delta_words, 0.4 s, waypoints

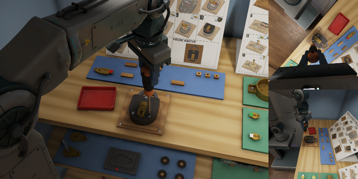R 9 521 500, 1 100 1, -55 0 84, 31. Camera 1584, -4 75 66, 100 6 0

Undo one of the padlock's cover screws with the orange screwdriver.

R left 5 down 4 away 2 tipnear 1 ccw 58 close 31
